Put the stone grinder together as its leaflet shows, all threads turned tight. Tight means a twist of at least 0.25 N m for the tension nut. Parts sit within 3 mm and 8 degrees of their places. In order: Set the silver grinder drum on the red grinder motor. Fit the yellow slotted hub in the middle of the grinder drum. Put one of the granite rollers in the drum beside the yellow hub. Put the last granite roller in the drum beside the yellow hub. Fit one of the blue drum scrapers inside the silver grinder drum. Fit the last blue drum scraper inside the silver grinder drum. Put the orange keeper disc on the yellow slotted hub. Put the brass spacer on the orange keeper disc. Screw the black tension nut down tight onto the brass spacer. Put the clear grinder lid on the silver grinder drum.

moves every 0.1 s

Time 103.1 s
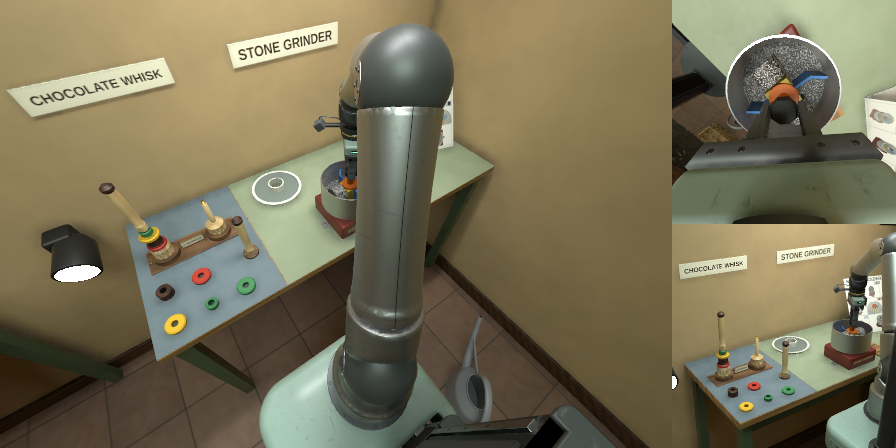C552 R511631404500600501507499600039e517532324

R500500500499551499500
R500500500499551500500
R500500500499551500500
R500500500500551500500
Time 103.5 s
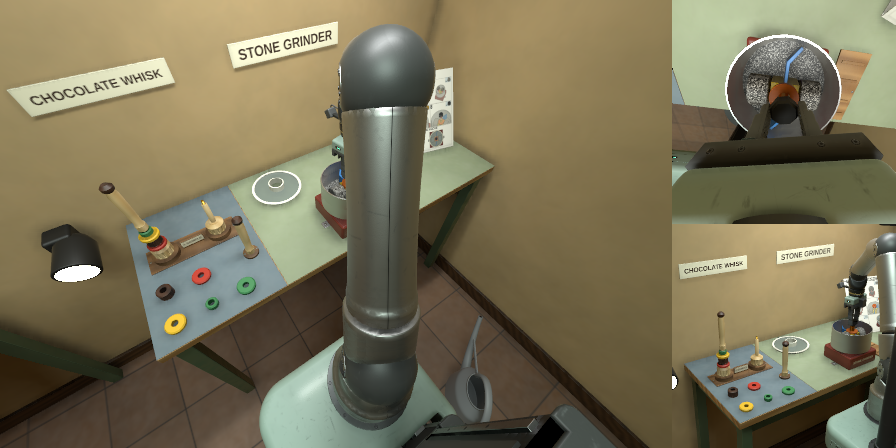C552 R511631404501600500575500566039e512532324

R500500500500551500500
R500500500500539500500e496500501
R500500500500518500500
hold
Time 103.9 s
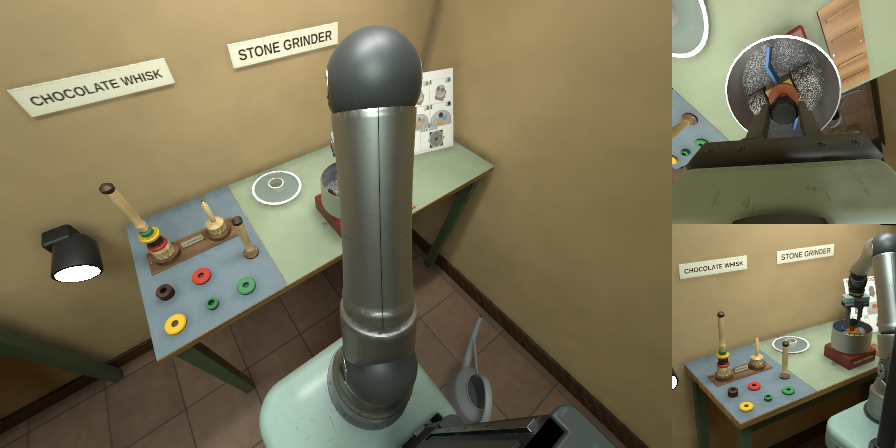C552 R511632404500600499599500517039e510532324

hold
R500500500500500500511
hold
hold
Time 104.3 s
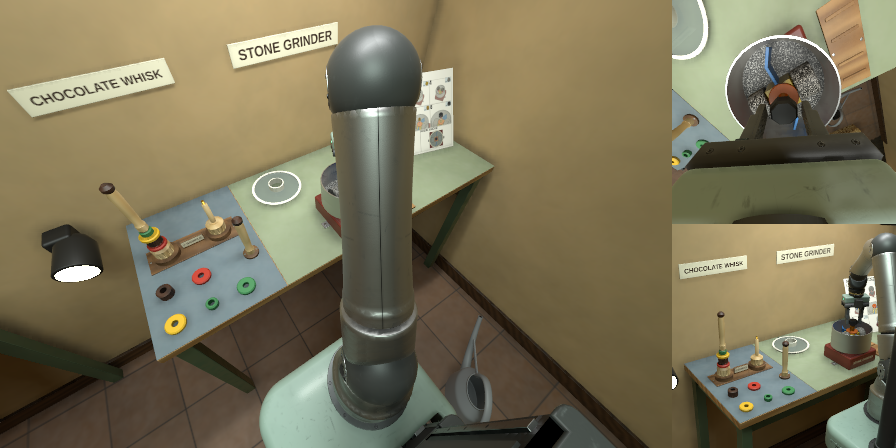C552 R511632404500600499599500516050e510532324

hold
R500500500500496500500
R500500500500478500500
R500500500500459500500
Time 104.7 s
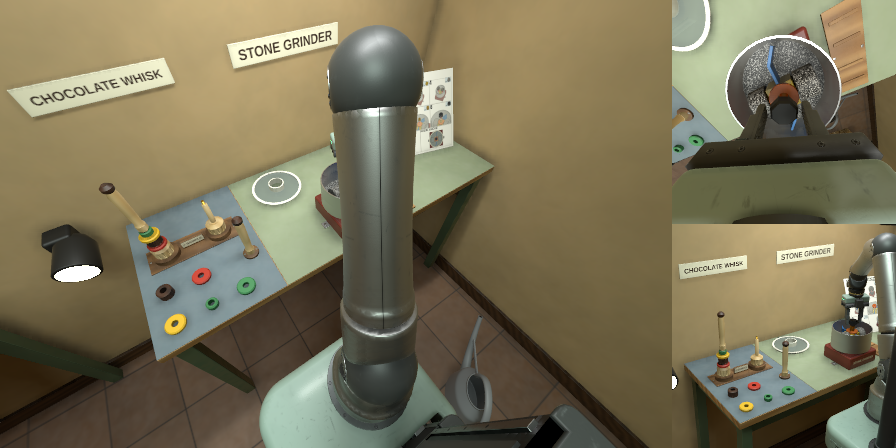C552 R511632404500600499595500530050e511532324

R500500500500451501500
R500500500500449501500
R500500500500449500500
R500500500500449500500
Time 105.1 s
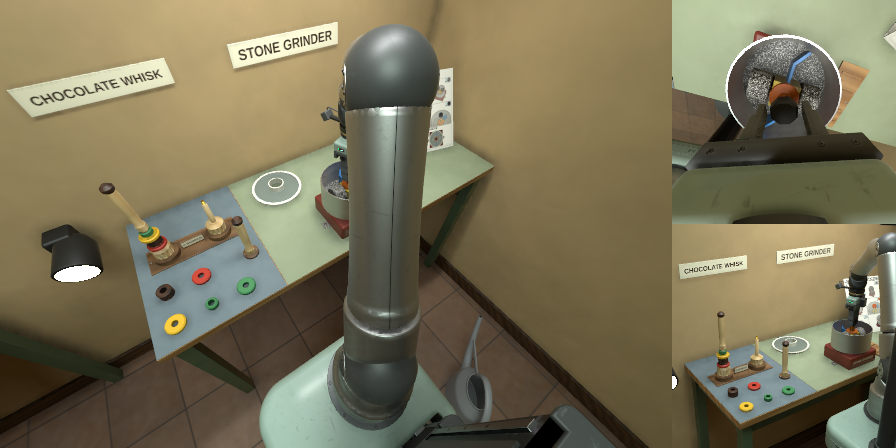C552 R511632404500600500547500588050e514532324

R500500500499449500500e513501501
R500500500499449500500
R500500500500449501500
R500500500500450501500
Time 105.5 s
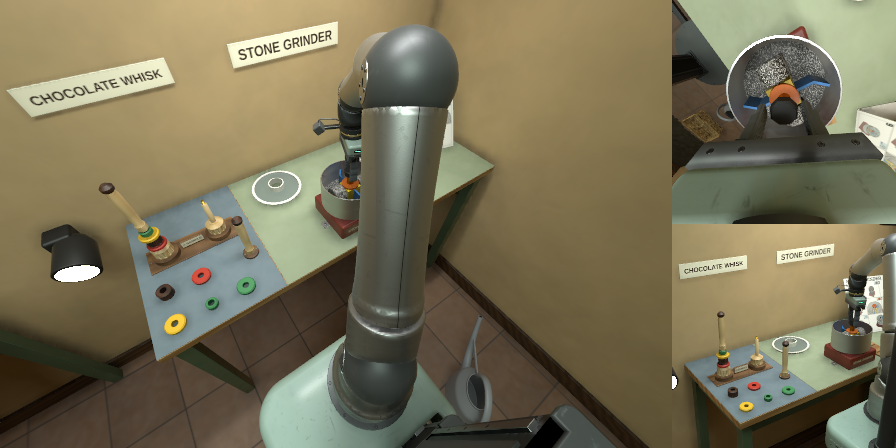C552 R511631404500600499471501596050e520532324

R500500500500450500500
R500500500500449500500
R500500500500449500500
R500500500499449500500e514502502
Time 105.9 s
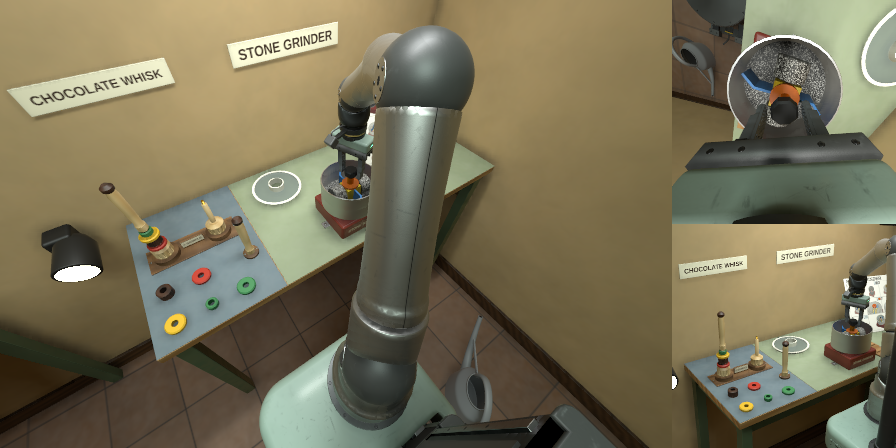C552 R511631404500600500417500556050e523533324

R500500500499449501500
R501500500500449501500
R499500500500449500500
R499500500500449500500
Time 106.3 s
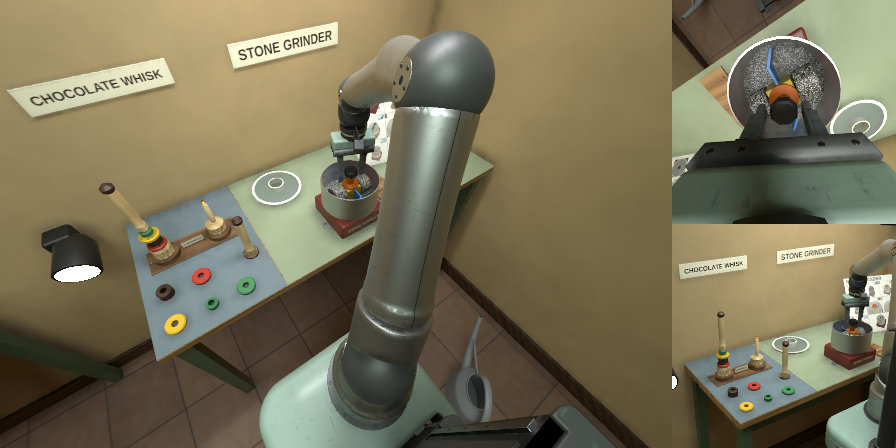C552 R511631404500600500404500471050e529534325

R500501500500449501500
R501501500500450500500
R500500500500450500500e516505503
R500500500499449500500
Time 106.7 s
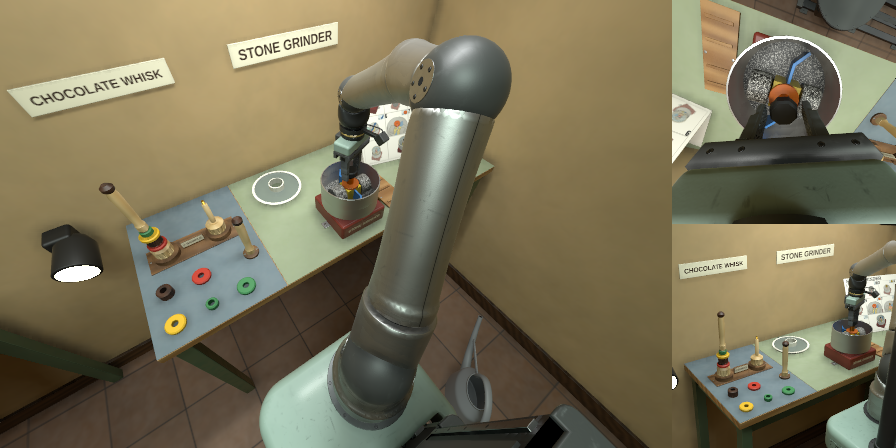C552 R511632404500600500444500417050e535535326

R501500500500449500500
R499500500500453501500
R500499500500471500500
R500500501500490500500
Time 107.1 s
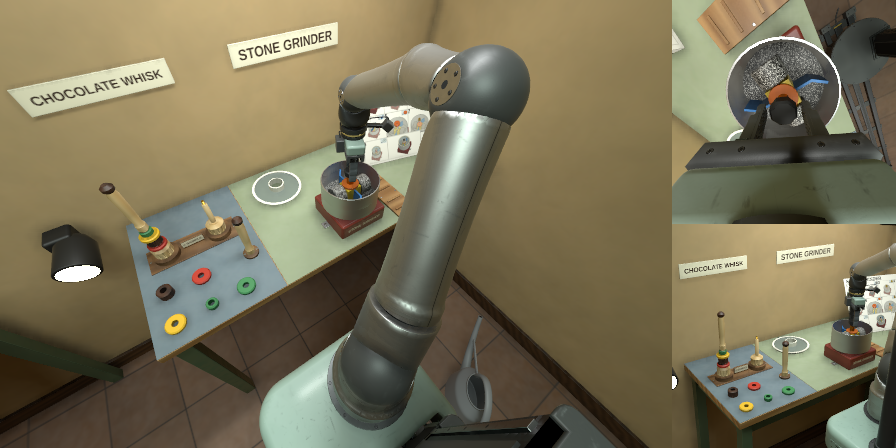C552 R512632404500600500514499401050e540537327

R499500500
hold
R500500500500500500460
R500500500500500500460
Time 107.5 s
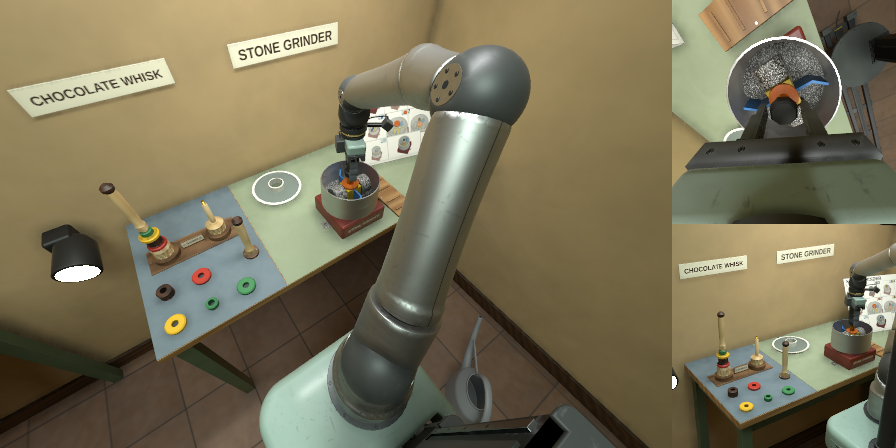C552 R511632404500600499516499401039e540537327

R500500500500500500461
hold
R500500500500504500500
R500500500500522500500
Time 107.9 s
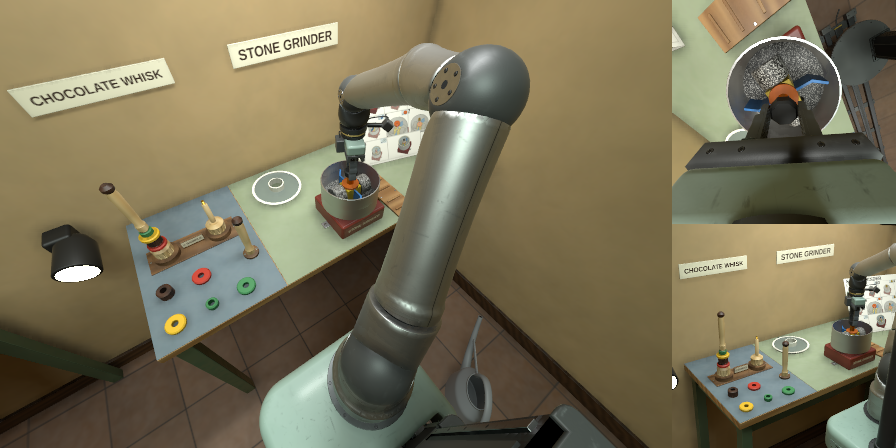C552 R511632404500600499509499400039e540537327

R500501500500541500500
R500501500500550499500e488496498
R500501500500551499500
R500501500500551500500
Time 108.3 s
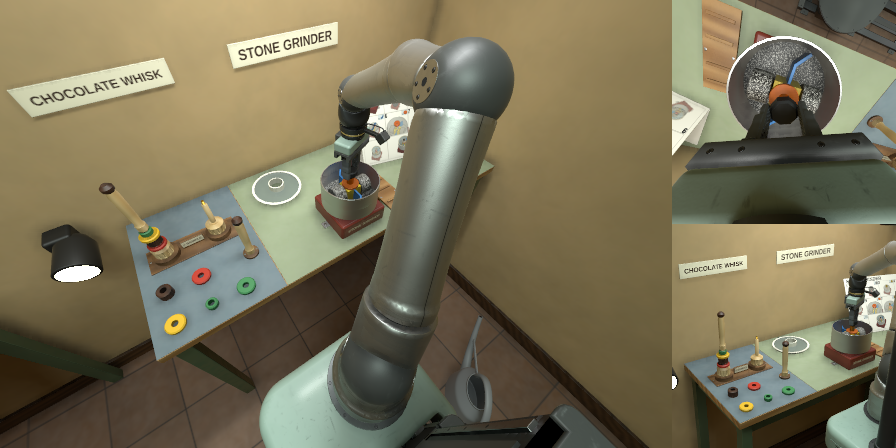C552 R511632404500600499439499421039e535535326

R500501500500551499500
R500501500500551499500
R500501500500551499500
R500501500500551499500
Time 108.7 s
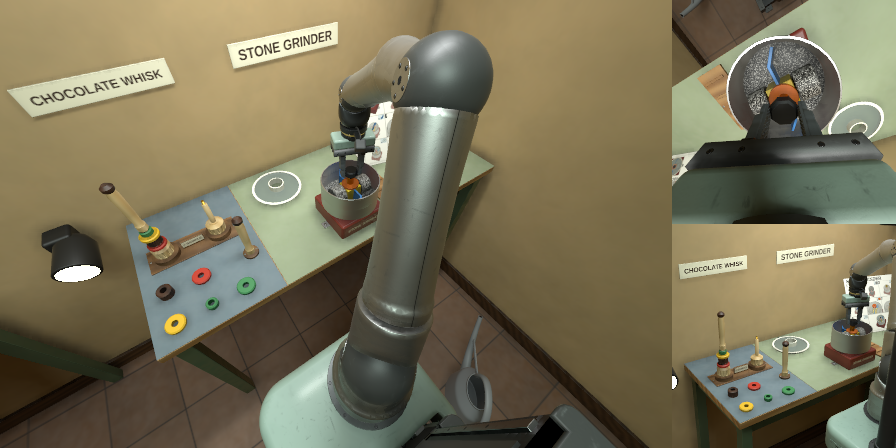C552 R511632404500600499401499488039e528534325

R500501500500551499500e490498499
R500501500500551499500
R500501500500551498500
R500501500500551498500
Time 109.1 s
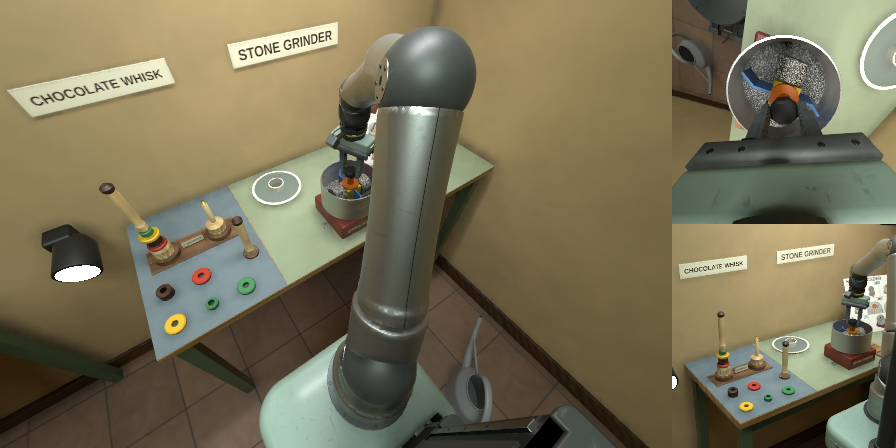C552 R511632404500600500421500562039e523533325

R500500500500551499500
R500500500499551499500
R500500500499551499500e492500501
R500500500499551499500
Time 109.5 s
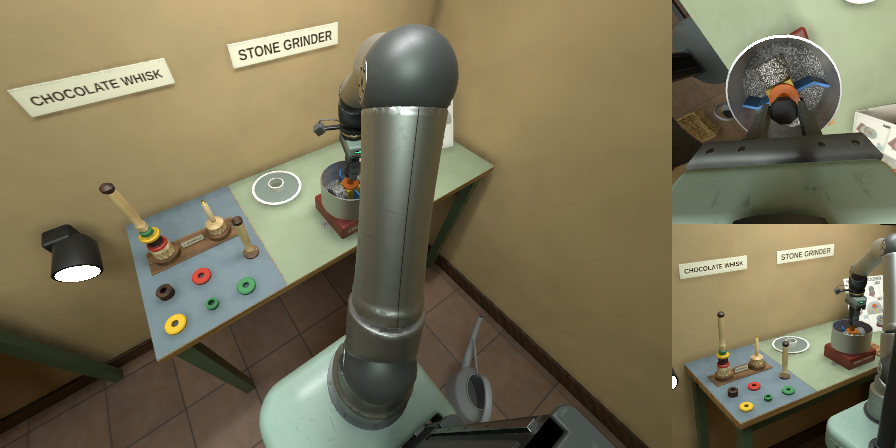C552 R511632404500600500488500599039e519532324

R500500500499551499500
R500500500499551500500
R500500500500550500500
R500500500500550500500
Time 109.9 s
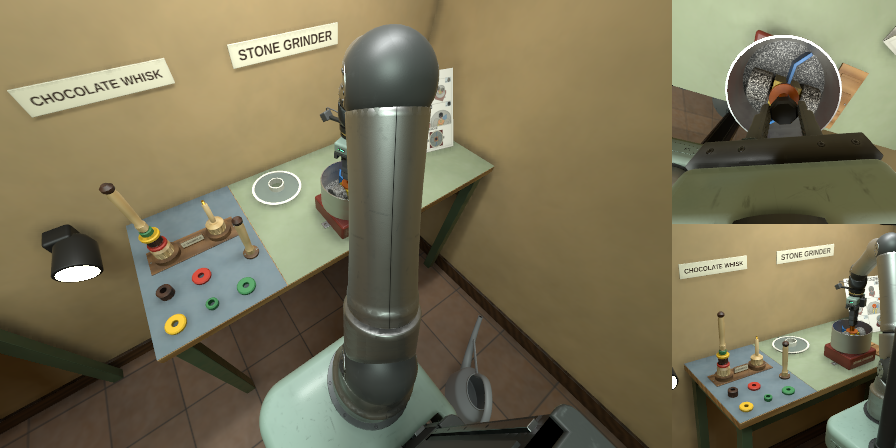C552 R511632404500600500561500579039e514532324

R500500500500551500500e493501500
R500500500500552500500
R500500500500548500500
R500500500500529500500
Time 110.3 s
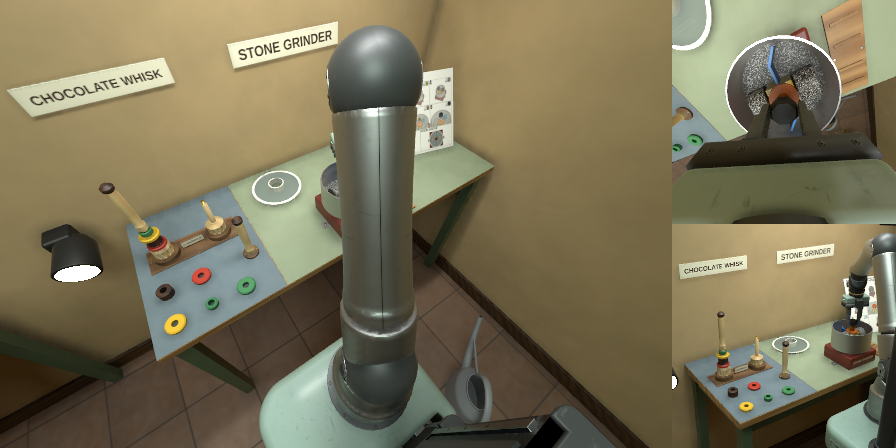C552 R511632404500600500598500520039e510532324

R500500500500510500500
hold
hold
R500500500500500500511
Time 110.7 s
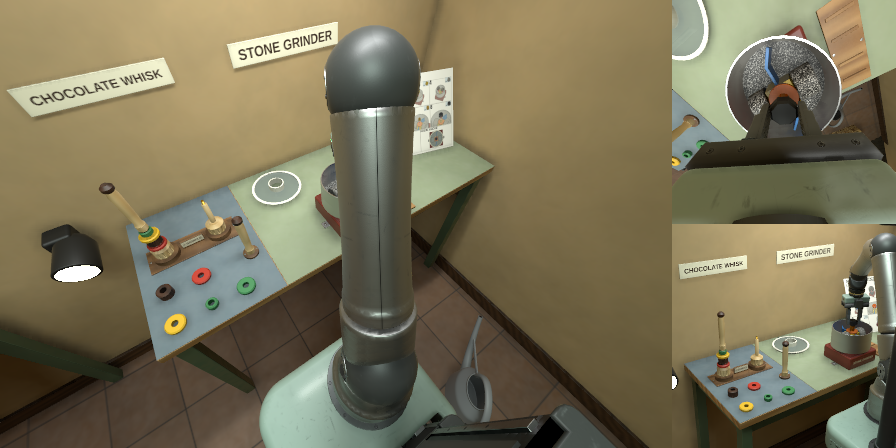C552 R511632404500600500599500516039e510532324

hold
hold
hold
R500500500500496500500
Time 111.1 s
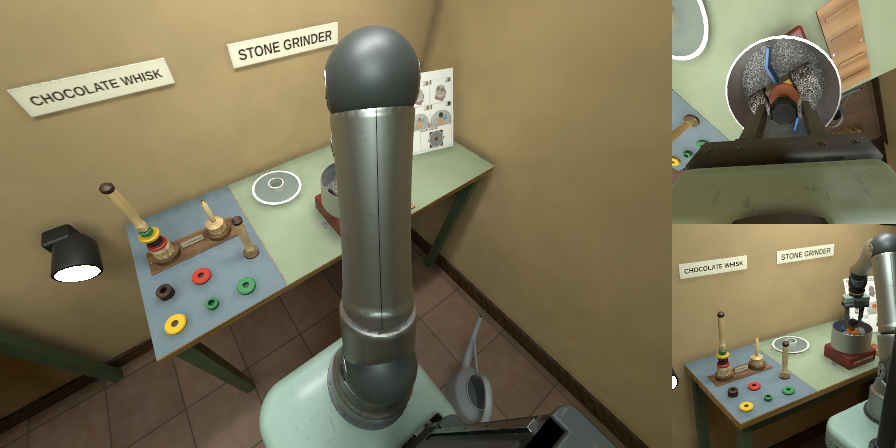C552 R511632404500600500599500516050e510532324

R500500500499478500500
R500500500499459500500
R500501500500450500500
R500500500500449501500
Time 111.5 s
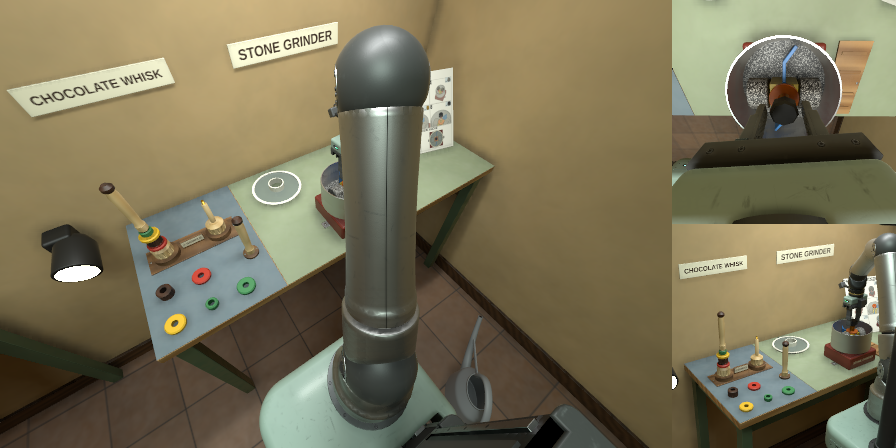C552 R511632404500600499577500563050e512532324

R500500500500449501500e513499500
R500500500500449500500
R501500499500449500500
R500500500500449501500
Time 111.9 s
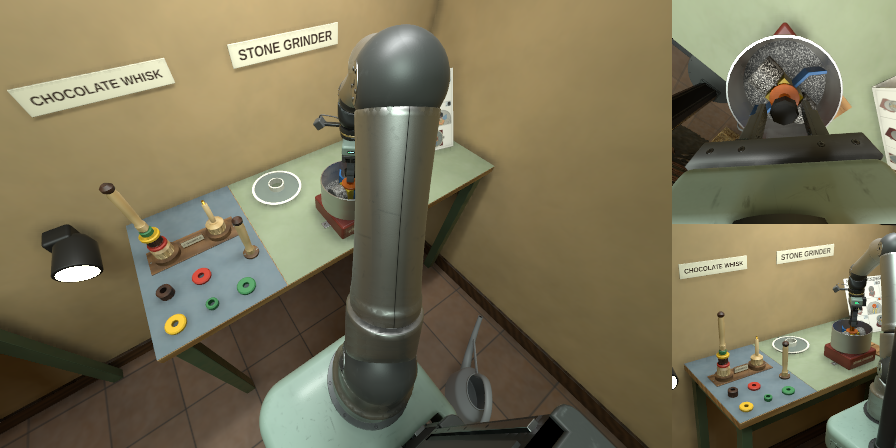C552 R511632404501600499510500599050e517532324

R500500500500449501500
R500500500500449500500
R500500500500449500500e513502501
R500500500499449500500
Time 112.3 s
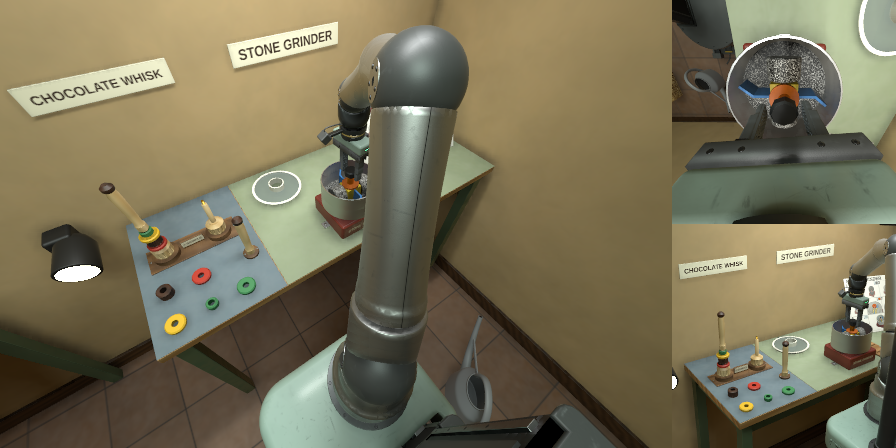C552 R511632404500600500429501571050e522532324

R501500500499449500500
R499500500500449501500
R500500500500449501500
R500500500500450500500
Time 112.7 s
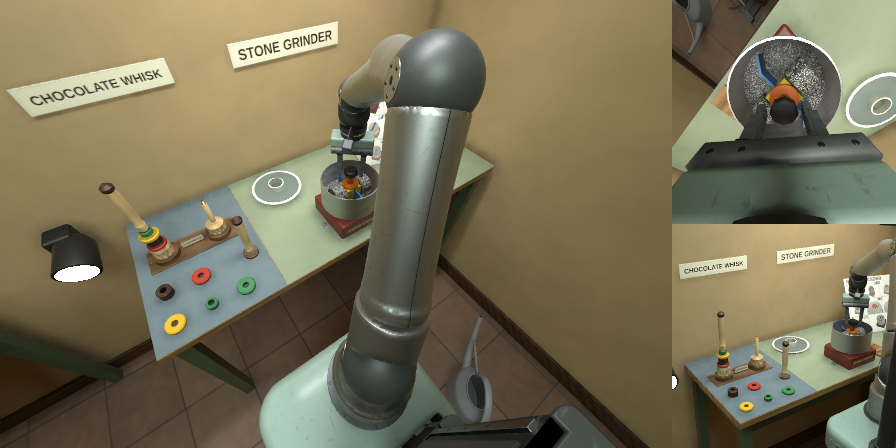C552 R511632404500600499400500500050e526533325

R500501500500449500500e514503502
R500500500500449500500
R501500500500450501500
R499500500499449501500
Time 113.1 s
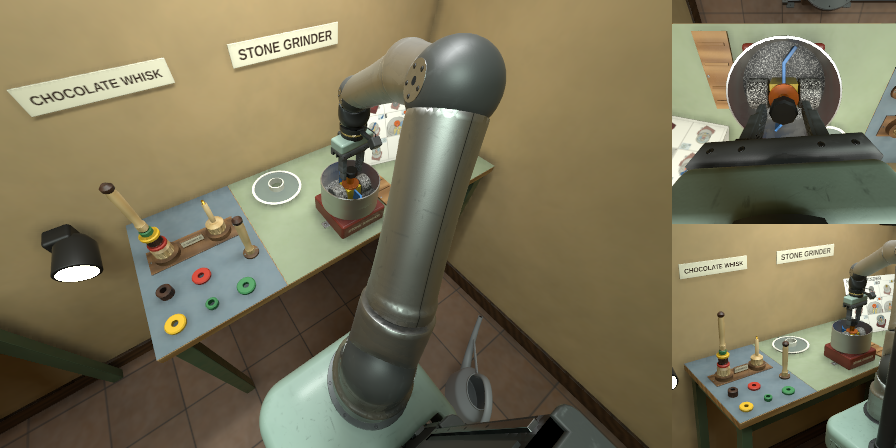C552 R512632404500600500429500430050e532534325

R500500500499449500500
R500500500500449500500e515505502
R500500500500449500500
R501501500500449501500
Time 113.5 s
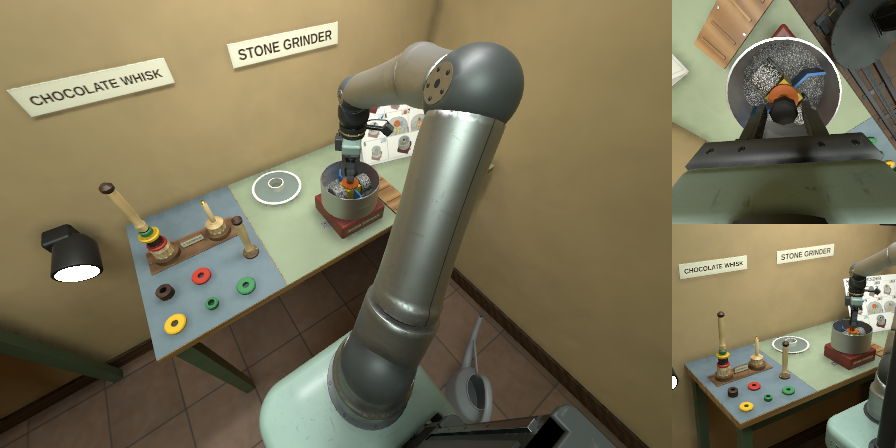C552 R511632404501600499490499401050e538537327

R500500500500449501500
R500500500500449500500
R499500500500449500500e518508504
R500500500500453501500
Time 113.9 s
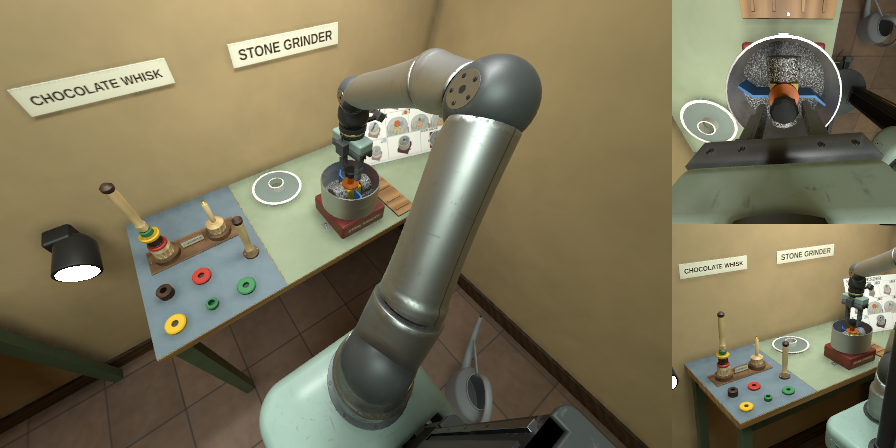C552 R511632404500600499570499429050e545540328

R501500500500471501500
R499500500500490500500
hold
hold
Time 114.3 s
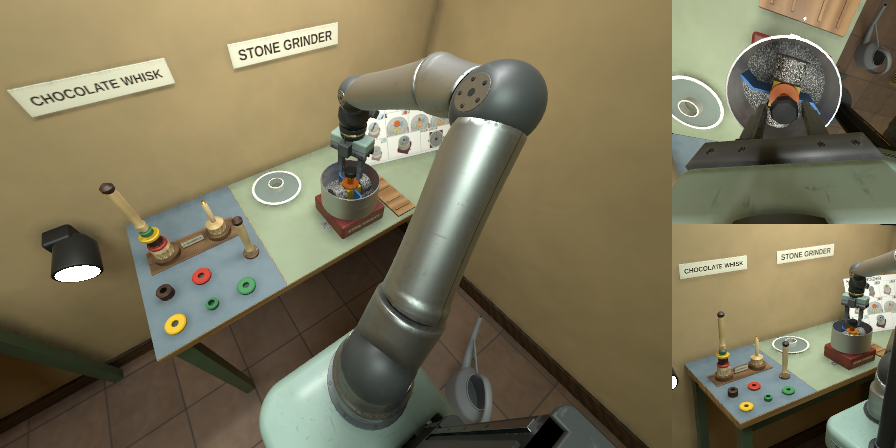C552 R511632404500600499581499442050e548541328

R501500500500501500460
R500500500500500500460
R500500500500500500460
R500500500500500500490
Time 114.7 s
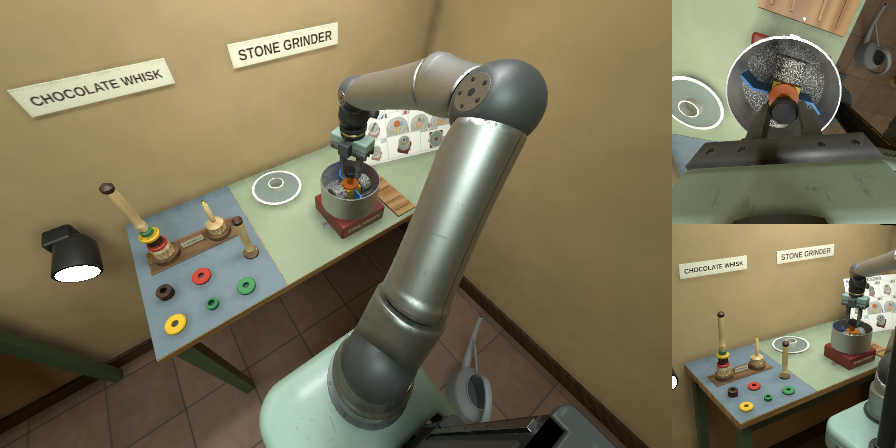C552 R511632404500600499581499441039e548541328

R500500500500504500490
R500500500500522500490
R500500500500541500500
R500500500500549499500
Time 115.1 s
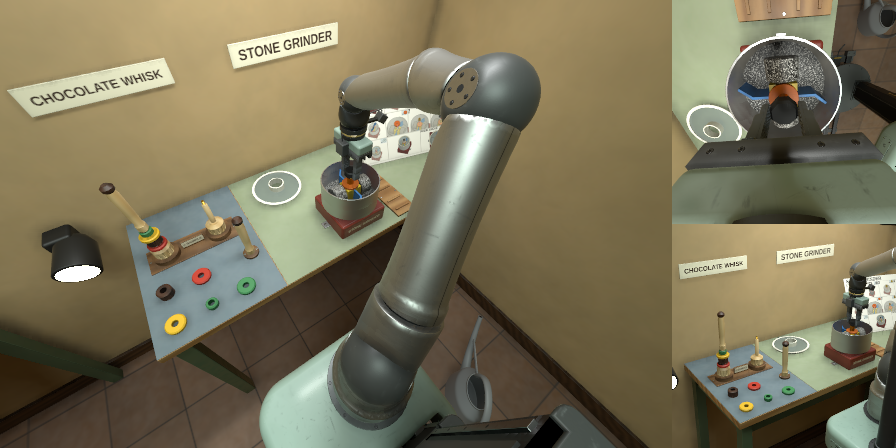C552 R511632404500600499550499413039e544539328

R500500500500551499500
R500500500500551499500e486495497
R500500500500551499500
R500500500500551500500
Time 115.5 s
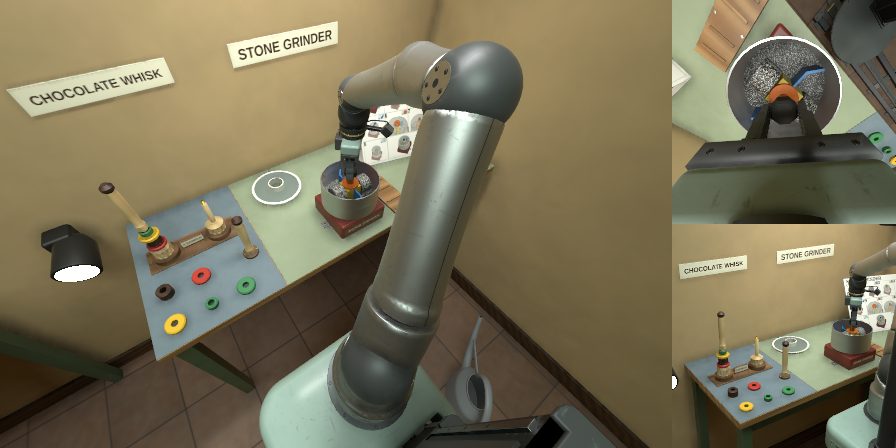C552 R511632404500600499474500403039e537536326

R500500500500551500500
R500500500500551499500
R500500500500551499500
R500500500500551499500e490497499
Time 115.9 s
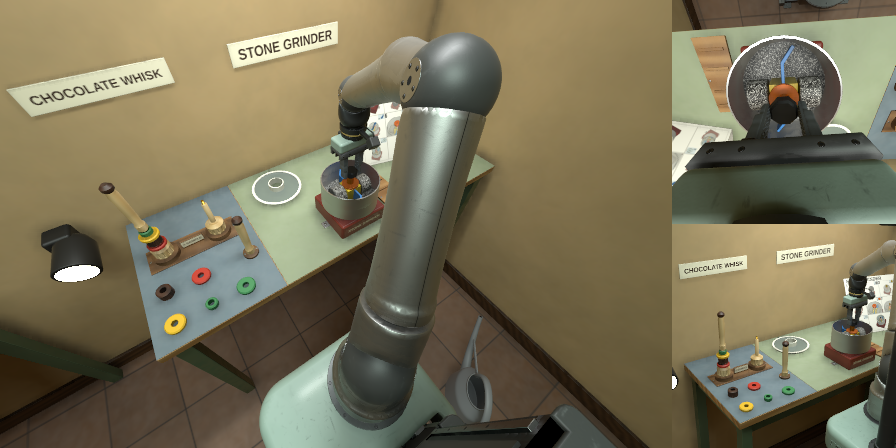C552 R511632404500600499413500450039e531534325

R500500500500551499500
R500500500500551499500
R500500500500551499500
R500500500500550499500
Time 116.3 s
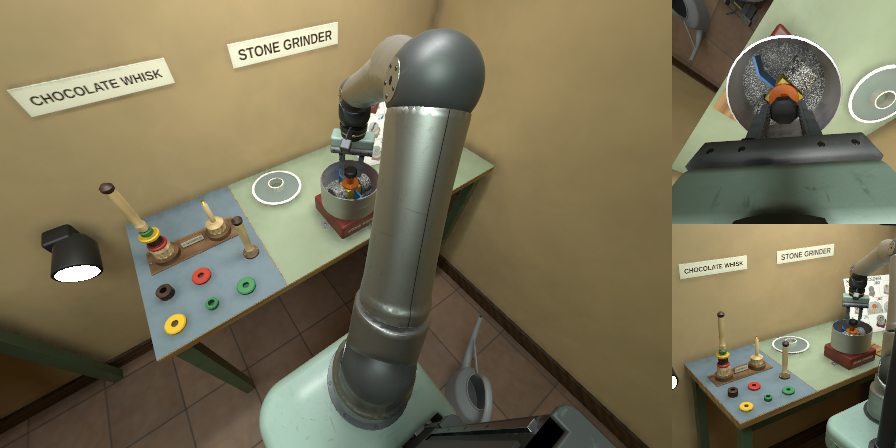C552 R511632404499600499403500526039e526533325

R500500500500550499500
R500500500500551499500
R500500500500551498500e491499500
R500500500499551498500
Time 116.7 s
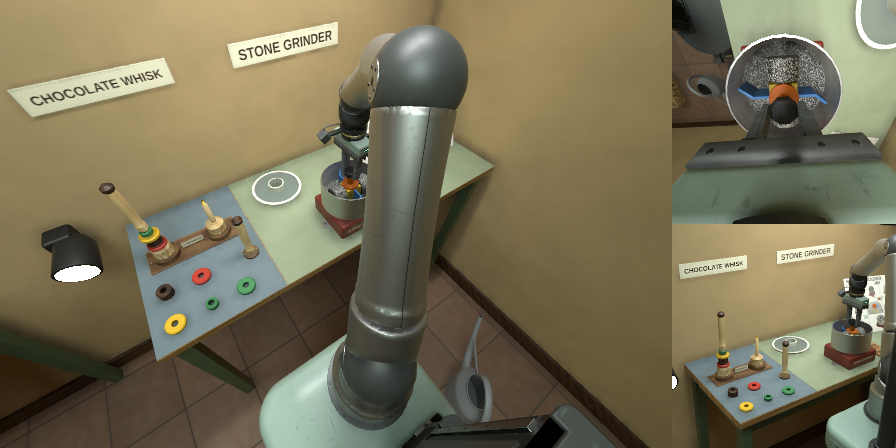C552 R511632405500600500450500586039e521533324

R500500500499549499500
R500500500499540499500
R500500500499531499500
R500500500499527500500
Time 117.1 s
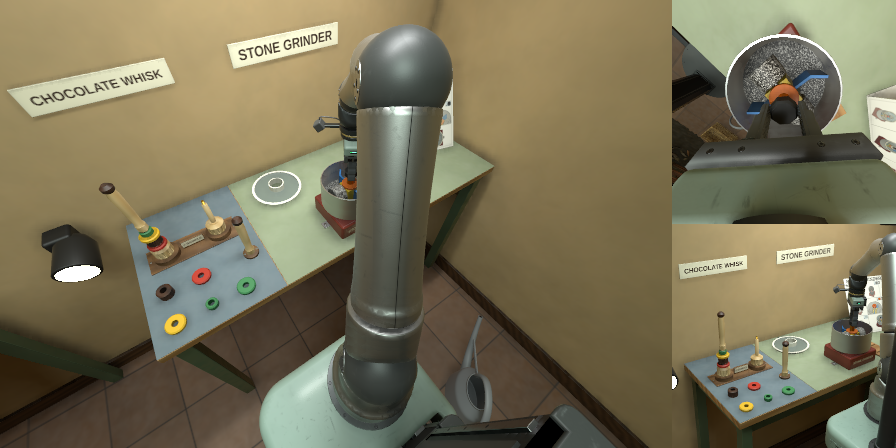C552 R511632404500600500504500600039e517532324

R500500500500526500500
R500500500500527500500
R500500500500526500500
R500500500500516500500
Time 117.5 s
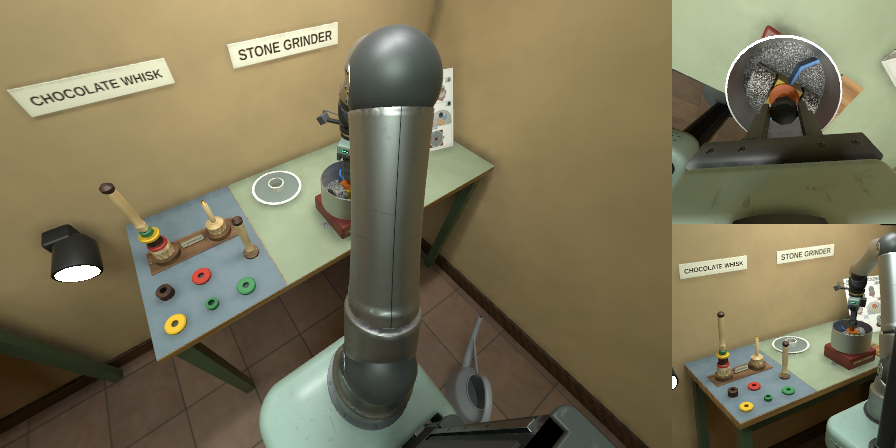C552 R511632404500600500539500592039e515532324

hold
hold
R500500500500502500511
hold
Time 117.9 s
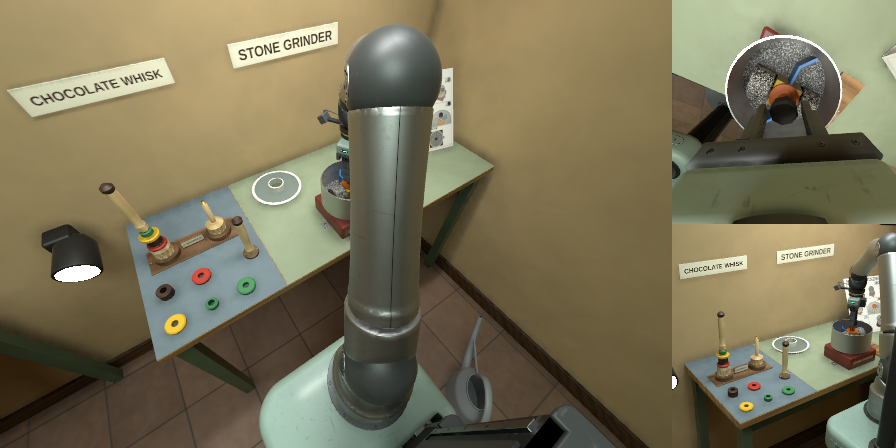C552 R511632404500600500541500591049e515532324

hold
hold
hold
hold
R500487500
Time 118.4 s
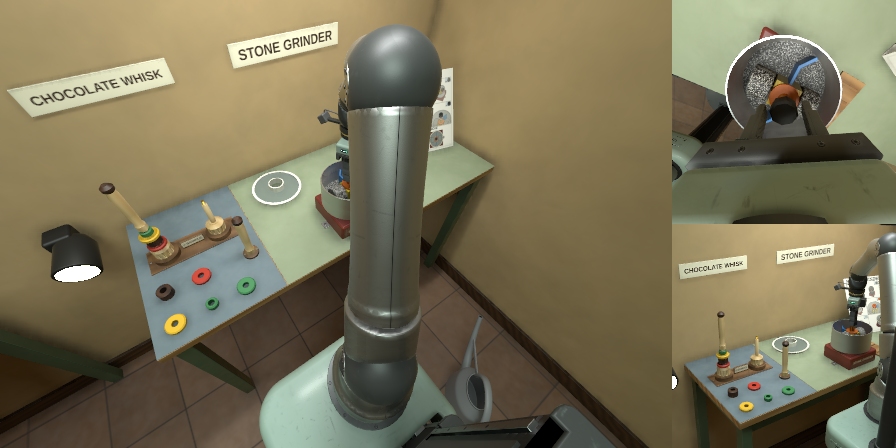C552 R511631404500600499542500591050e515532324

R498475501
R487477505501502502500
R474488511502504505507
R460506517505506510500
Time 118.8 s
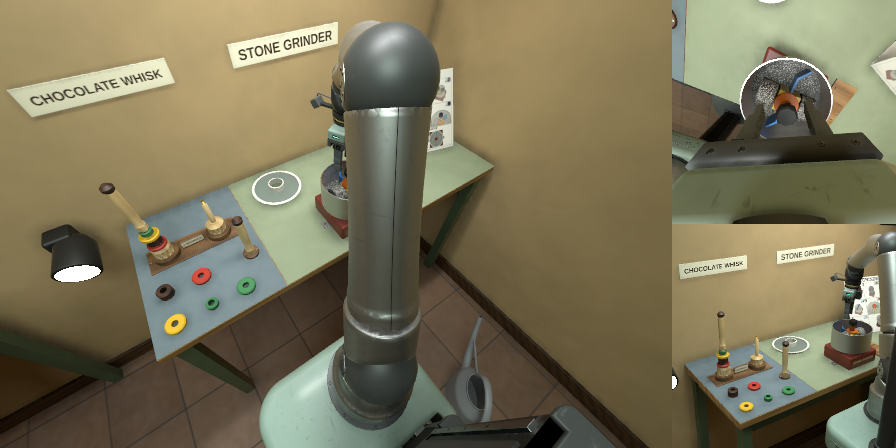C552 R503624408494600503546500589057e514531322

R451521521508508514509e499508513
R449529522509510515500
R450530522511511517510
R449530523513512518500
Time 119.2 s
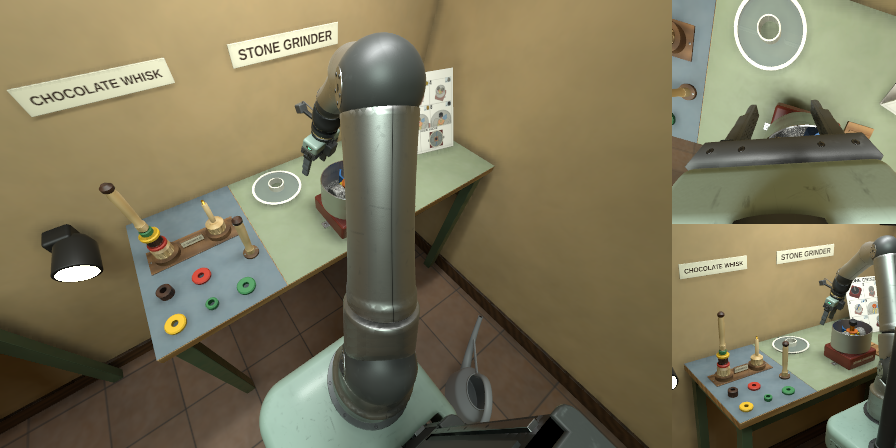C552 R483634416475595517557500582076e513535328

R450531523514512517508
R450532523515512517500
R452532523515512516500
R455532522514511513500
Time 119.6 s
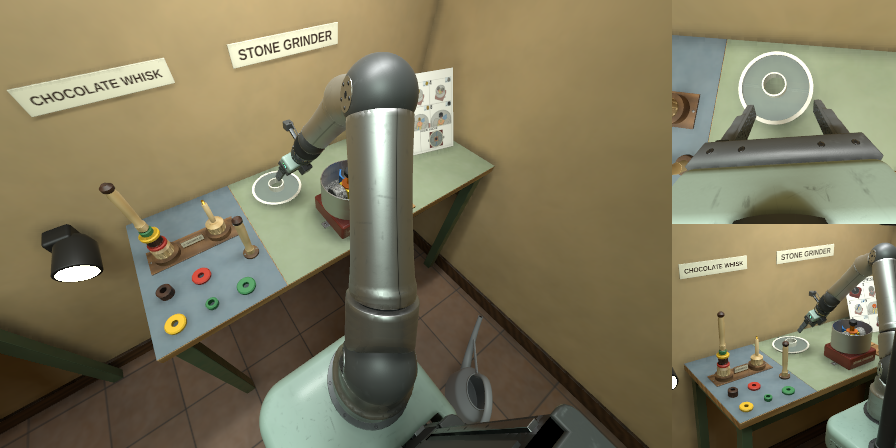C552 R459650428457579544572500569084e514543339

R459532520512509510500
R469526515509506508500
R480519510506504505500e514531524
R490510505e505516512
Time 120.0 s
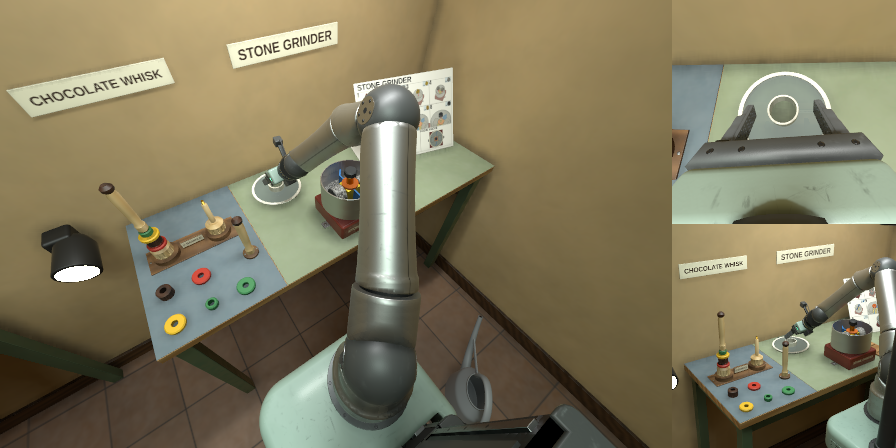C552 R447659433455569556578500563084e521558353

Re502506504
hold
hold
R499508502
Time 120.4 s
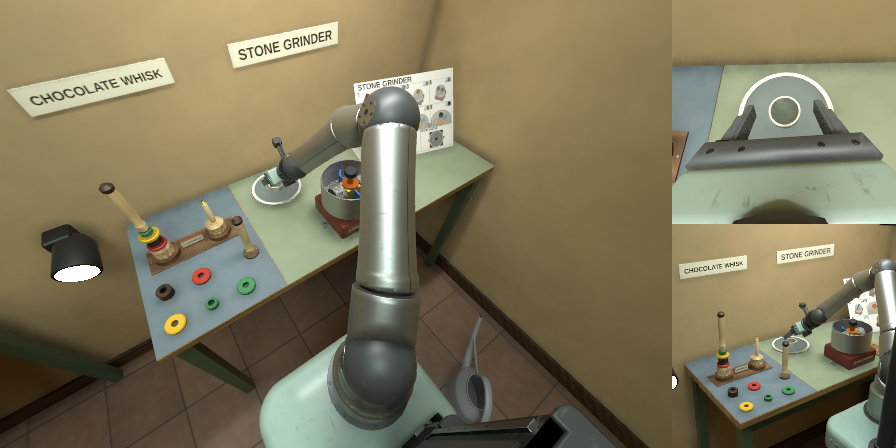C552 R446660434454569557578500563084e522560354

R498516504
R497519505
R497517504e500516510
R497514502e500512507
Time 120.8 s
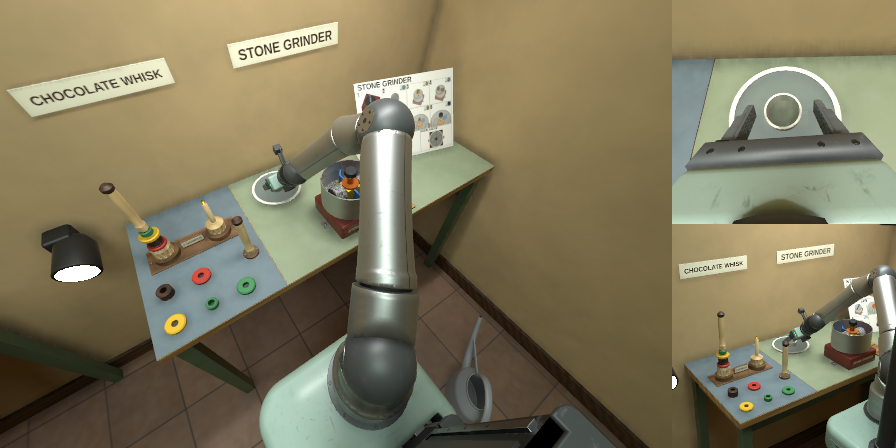C552 R445669436454569556578500563084e522566358

R498509502e500508505
Re500503502
R500501500
hold
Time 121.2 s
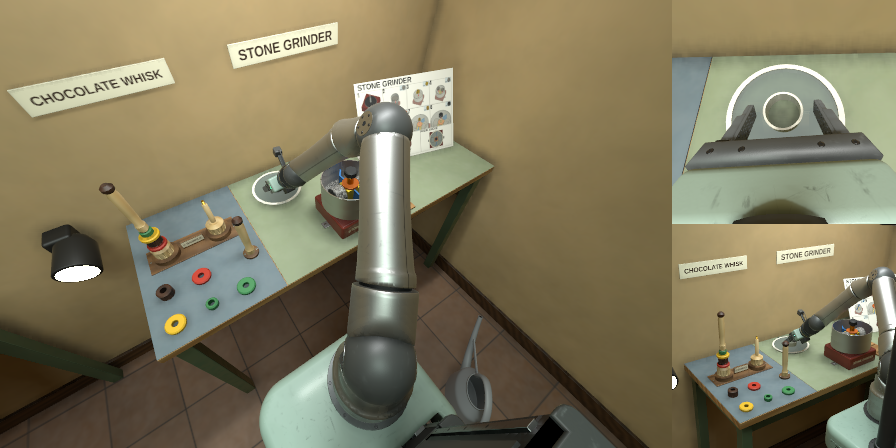C552 R445670436454569557578500563084e522569359

R500500500500500501460
R500500500500500501460
R500500500500500500460
R500500500500500500490
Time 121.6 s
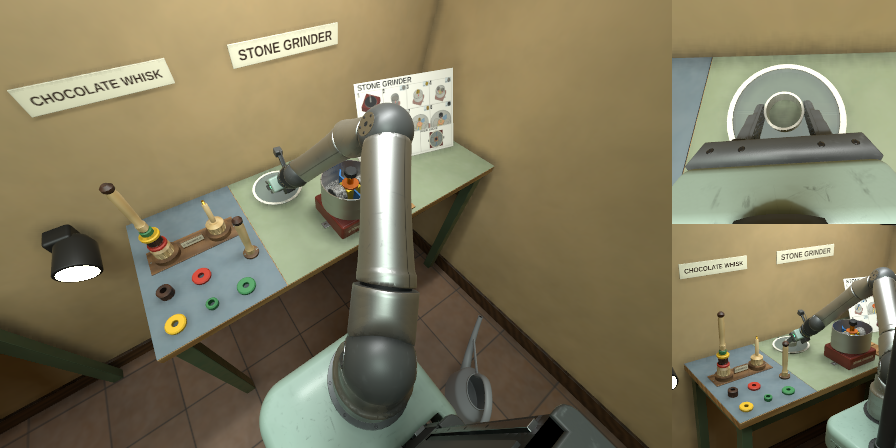C552 R445670436454568557578500563055e523569359

R500500500500500500490
R500500500500500500490
hold
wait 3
R501486500
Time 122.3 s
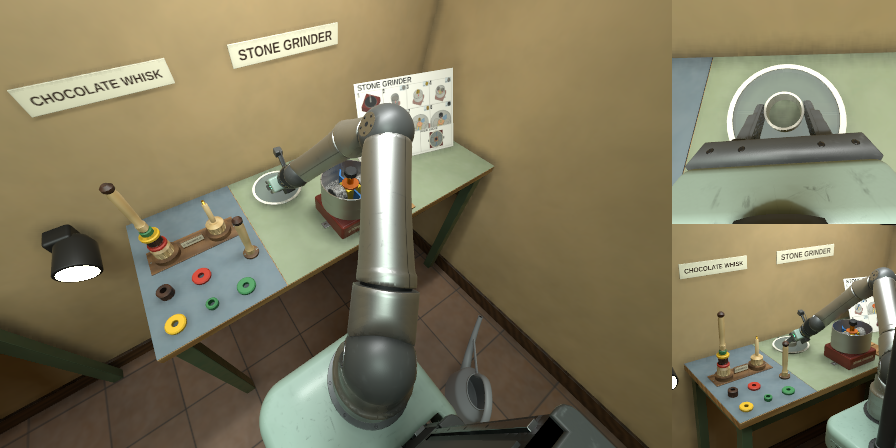C552 R445670436454568556578500563055e523569359

R501470500
R504457497
R509452496
R516451493
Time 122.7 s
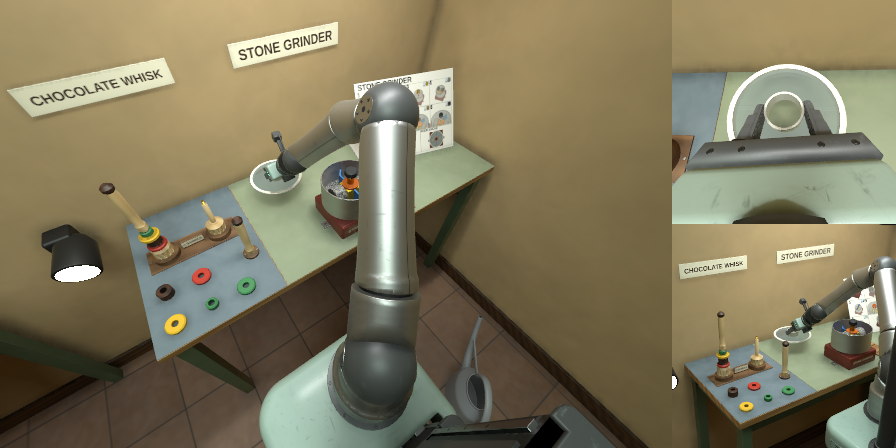C552 R447653435454568557578500563055e521555350

R521453491
R526458488
R530461486
R534465484
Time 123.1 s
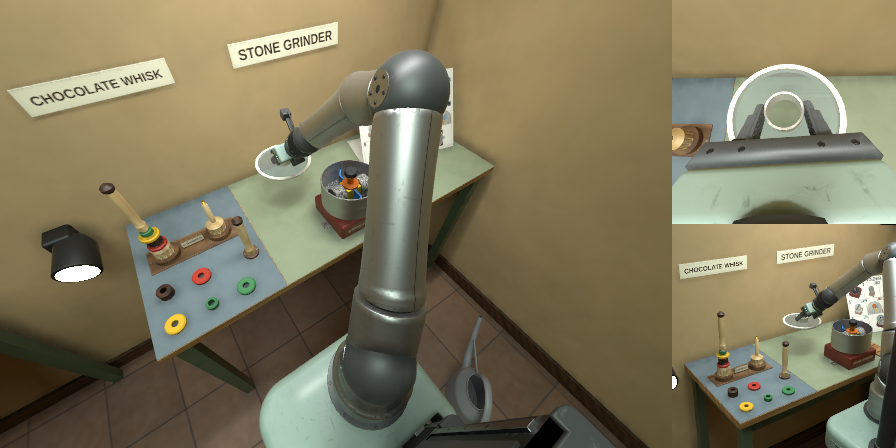C552 R456636431454568557578500563055e524540335

R537469483
R540474482e525483467
R542477481e527486467
R544481480
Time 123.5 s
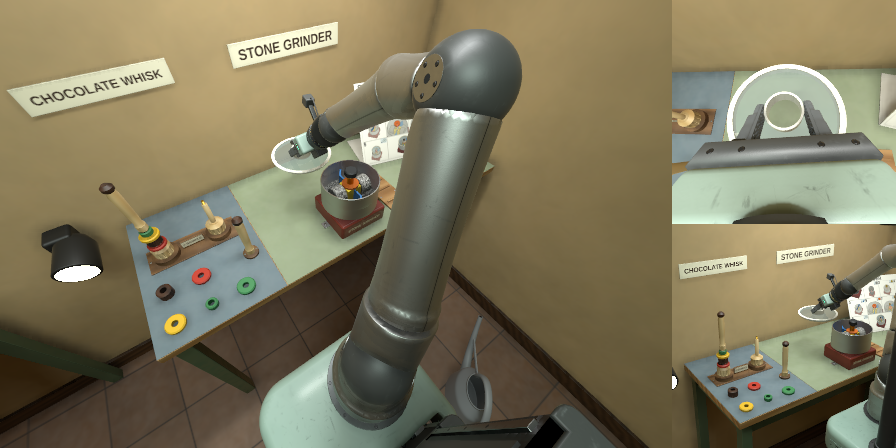C552 R476622421454568557578500563055e535532320

R545484479
R546488479
R546492479
R545499479
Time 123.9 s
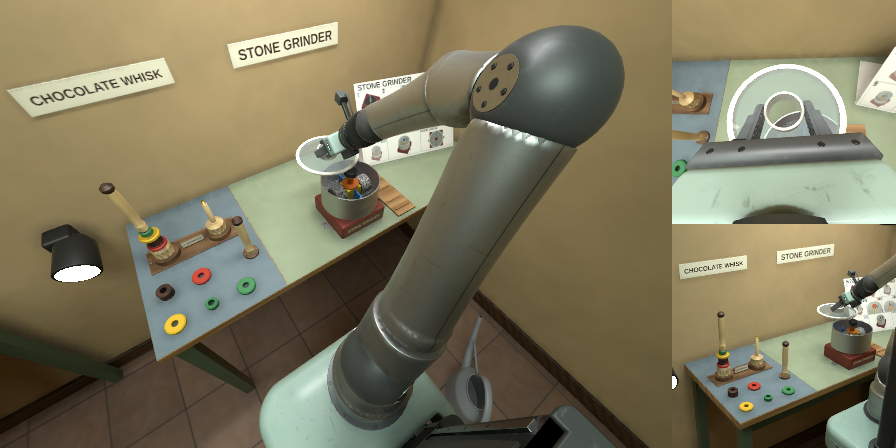C552 R496616412454568557578500563055e543528305

R543504480
R531511486e524505488
R517516492e523509499
R507512497
